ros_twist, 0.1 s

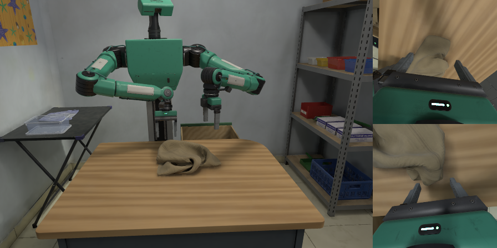R 446 56 884, 35 0 -94, 1 -100 1, 78. L 581 261 986, 0 0 -100, 97 25 0, 110. Base. Camera 1657 87 1347, -95 6 -32, 6 100 -2

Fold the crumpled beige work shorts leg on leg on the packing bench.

right_twist: {linear: {x: 0.088, y: -0.024, z: -0.120}, angular: {x: -0.02, y: -0.20, z: 0.01}}
right_gripper: {position: 0.068}
left_twist: {linear: {x: 0.001, y: -0.004, z: 0.001}, angular: {x: 0.00, y: 0.00, z: 0.00}}
left_gripper: {position: 0.110}
cmd_vel: {linear: {x: 0.000, y: 0.000}, angular: {z: 0.00}}
